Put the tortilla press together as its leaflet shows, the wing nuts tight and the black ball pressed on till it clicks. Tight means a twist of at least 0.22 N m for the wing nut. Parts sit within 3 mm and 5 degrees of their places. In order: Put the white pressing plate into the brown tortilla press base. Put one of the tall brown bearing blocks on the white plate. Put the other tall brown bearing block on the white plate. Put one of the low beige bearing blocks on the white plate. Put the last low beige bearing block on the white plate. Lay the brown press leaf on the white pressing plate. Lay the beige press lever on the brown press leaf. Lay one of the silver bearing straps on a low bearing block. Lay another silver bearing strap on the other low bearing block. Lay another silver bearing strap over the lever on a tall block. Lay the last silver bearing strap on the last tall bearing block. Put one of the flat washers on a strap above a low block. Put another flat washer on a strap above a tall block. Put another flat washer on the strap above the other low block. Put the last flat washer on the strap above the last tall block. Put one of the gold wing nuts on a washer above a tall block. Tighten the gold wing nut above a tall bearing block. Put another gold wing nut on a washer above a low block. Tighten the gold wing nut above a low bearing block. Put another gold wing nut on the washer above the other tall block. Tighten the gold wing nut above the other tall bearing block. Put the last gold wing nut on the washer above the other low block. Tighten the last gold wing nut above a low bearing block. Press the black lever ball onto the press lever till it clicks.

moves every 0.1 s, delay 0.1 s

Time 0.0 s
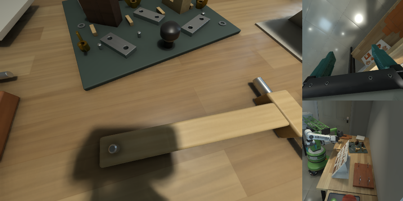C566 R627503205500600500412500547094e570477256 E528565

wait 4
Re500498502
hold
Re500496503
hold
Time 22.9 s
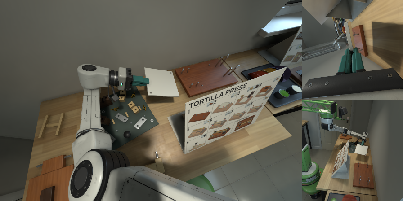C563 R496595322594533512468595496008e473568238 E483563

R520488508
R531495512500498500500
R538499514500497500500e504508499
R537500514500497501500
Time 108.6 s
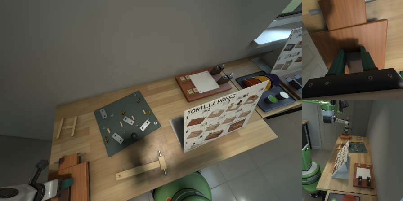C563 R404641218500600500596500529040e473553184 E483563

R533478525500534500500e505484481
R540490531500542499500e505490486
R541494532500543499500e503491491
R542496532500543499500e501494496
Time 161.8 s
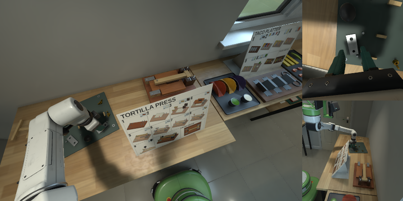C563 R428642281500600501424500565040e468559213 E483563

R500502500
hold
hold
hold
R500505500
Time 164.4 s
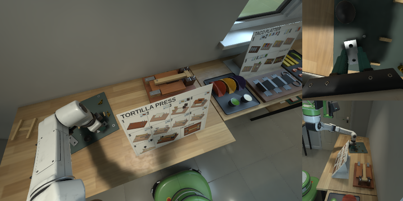C563 R428647282500600500424500565027e469562216 E483563

R527472514500506500500e495485494
R539484522500509499500e497491501
R546491526500510499500e498497508
R547493526500511499500e499500511
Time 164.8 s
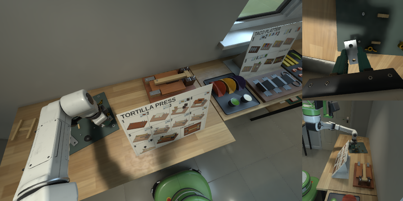C563 R440637289500600500431500572027e467557213 E483563

R547494526500511500500e499499514
R547494527500511500500e499499518
R547493527500511500500e499499521
R547494526500511499500e500500523
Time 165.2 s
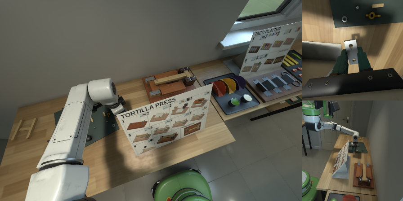C563 R460634300500600500443500583027e466556219 E483563

R547494526500510499500
R547494526500510500500
R547494528500510500500
R546493528500509499500
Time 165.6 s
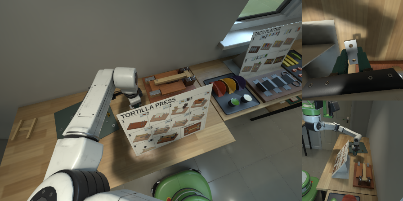C563 R480632311500600500457500590027e467557229 E483563

R545493529500508499500e506498537
R544494530500507500500
R544494532500505500500
R543493533501504500500
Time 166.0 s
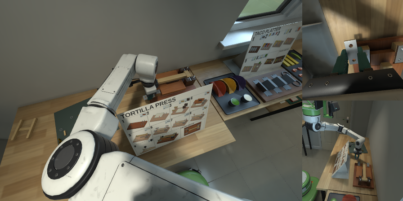C563 R499629324500600499467501594027e469556245 E483563

R541493534
R541494534500501500500e520497544
R540494535500501500500
R540493536
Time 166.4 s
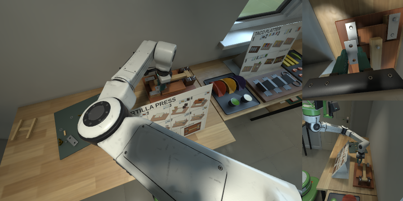C563 R516627338500600499470501595027e477556263 E483563

R540493536
R540494536
R539494536e534493540
R539493536
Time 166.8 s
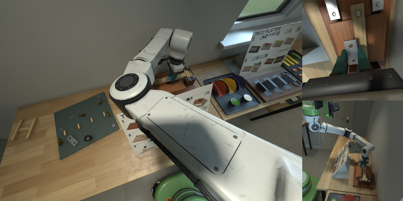C563 R533624353500600499470501596027e489556281 E483563

R540493536
R540494535
R538494535
R535494532
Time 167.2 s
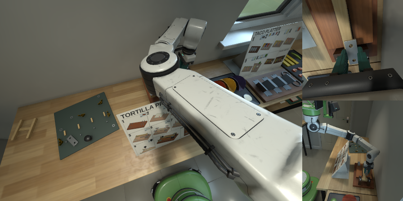C563 R550622368500600499470501596027e506553296 E483563

R529497527
R522500521
R512506512
R504509504
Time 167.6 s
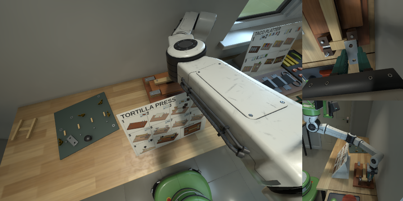C563 R561621379500600500470500596027e523551305 E483563

R499507500
hold
hold
hold
R496502498e497497501
